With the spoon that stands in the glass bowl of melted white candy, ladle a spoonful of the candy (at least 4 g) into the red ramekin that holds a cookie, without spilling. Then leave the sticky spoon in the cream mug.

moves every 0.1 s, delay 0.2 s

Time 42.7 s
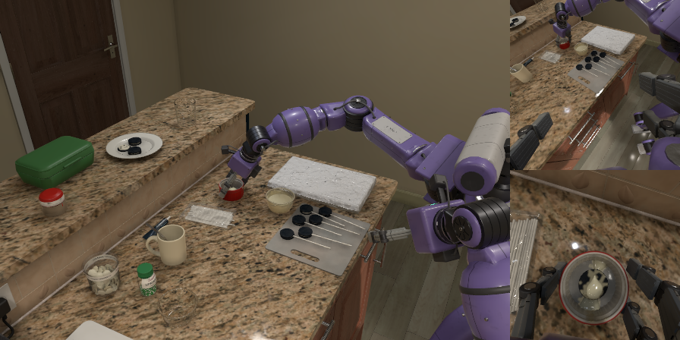C530 R472717593457588520543500590092e580647595 L572643438479564574596497529128e610670347

hold
hold
hold
R501495500
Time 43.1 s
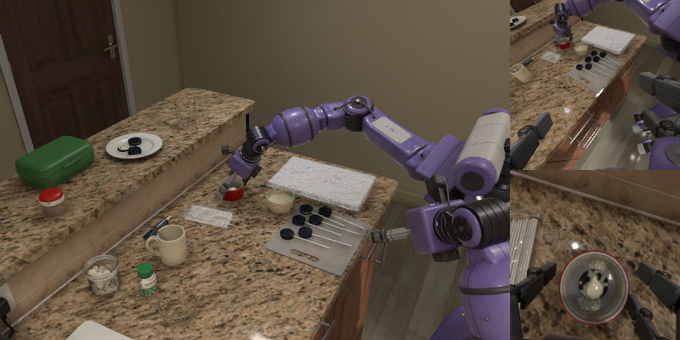C530 R472717593457588520543500590113e580647595 L572643438479564574596497529128e610670347

R502489499
R505480498
R507472497500500500515
R509465495
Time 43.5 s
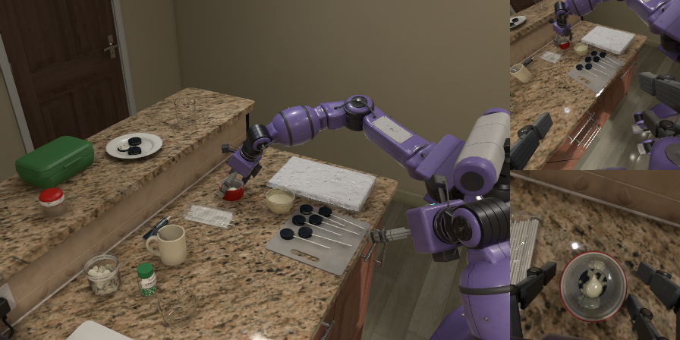C530 R472715593457588520543500590113e580646595 L572643438479564574596497529128e610670347

R512462494
R514458493
R515457493
R515458493
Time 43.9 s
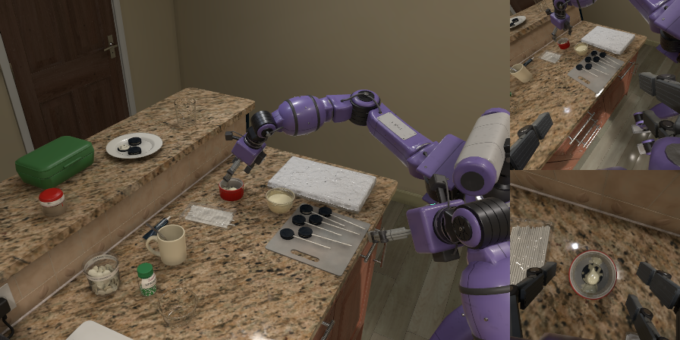C530 R476701591457588521543500590116e585642597 L572643438479564574596497529128e610670347

R514462493
R510472495
R505483497
R502493498
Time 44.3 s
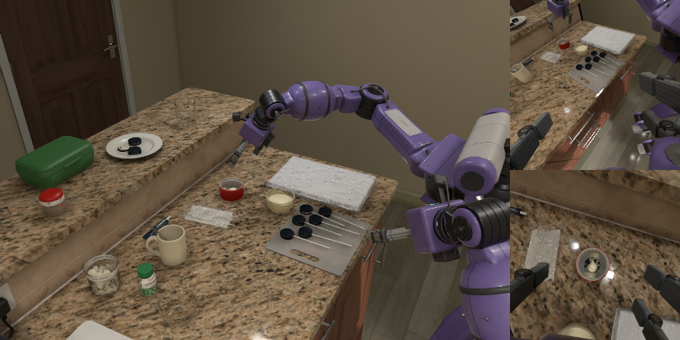C530 R483683588457588521543500590128e590637598 L572643438479564574596497529128e610670347

R500498499
hold
hold
hold
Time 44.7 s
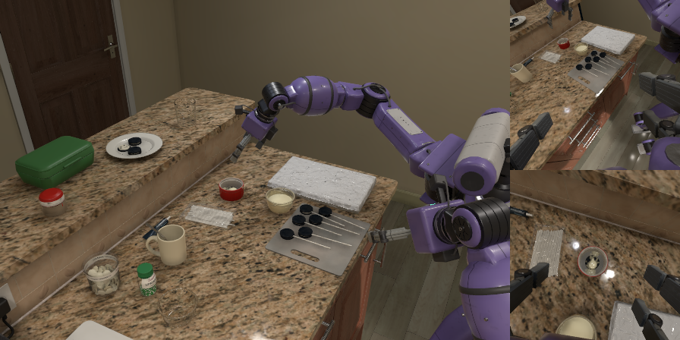C530 R485678587457588520543500590128e591637598 L572643438479564574596497529128e610670347

hold
hold
hold
hold
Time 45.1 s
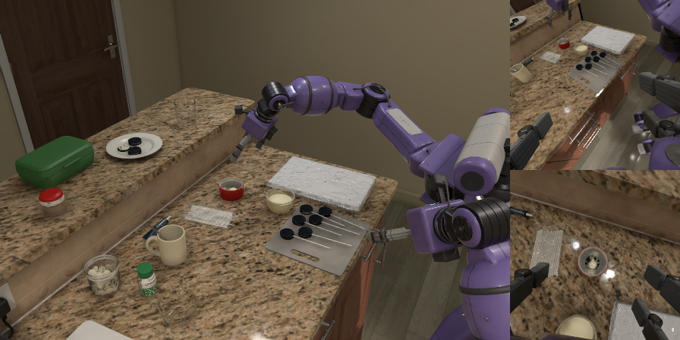C530 R484678587457588520543500590128e591637598 L572643438479564574596497529128e610670347

hold
hold
hold
hold
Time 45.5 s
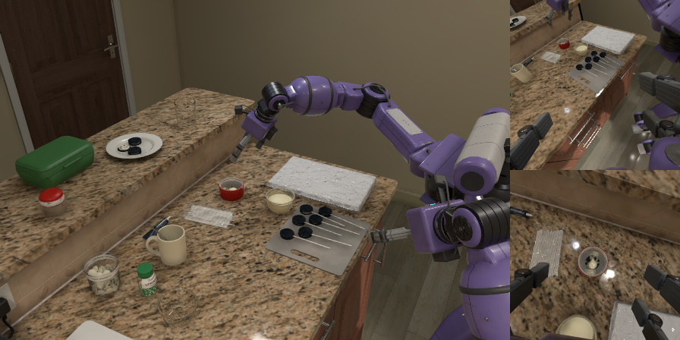C530 R484678587457588520543500590128e591637598 L572643438479564574596497530128e610670347

hold
hold
hold
hold
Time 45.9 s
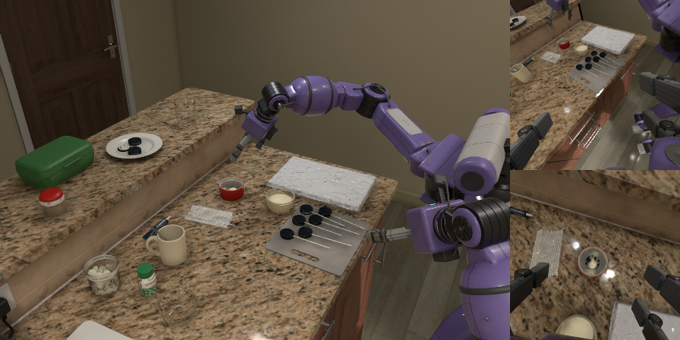C530 R484678587457588520543500590128e591637598 L572643438479564574596497530128e610670347

hold
hold
hold
hold
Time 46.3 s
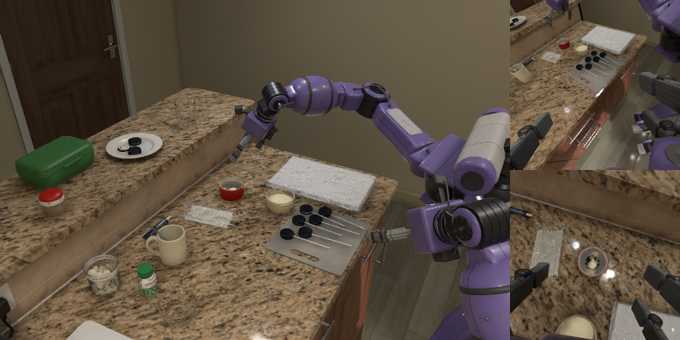C530 R484678587457588520543500590128e591637598 L572643438479564574596497530128e610670347

done
